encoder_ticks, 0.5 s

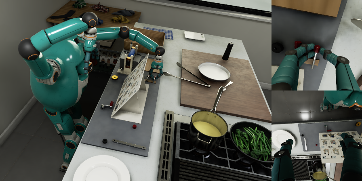R joints 4 143 42 93 -31 108 128, 277 -265 405, 0 0 -100, 0 100 0, 126, tips 0 -75 146, 12 74 147, -12 74 147. L joints 101 45 -106 49 -62 76 25, 614 268 28, 0 0 -100, 99 11 0, 10, tips 0 15 145, 12 -13 146, -12 -12 146. Torso joints 484. Base. Camera 623 -1261 1078, -7 78 -62, 98 18 10
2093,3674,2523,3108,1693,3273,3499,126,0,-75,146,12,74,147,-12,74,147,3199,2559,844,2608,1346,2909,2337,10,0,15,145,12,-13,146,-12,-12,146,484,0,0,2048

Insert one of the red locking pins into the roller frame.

2093,3675,2523,3108,1693,3272,3499,126,0,-75,146,12,74,147,-12,74,147,3231,2590,859,2624,1344,2951,2264,0,0,-2,138,12,-1,142,-12,0,141,484,0,0,2048
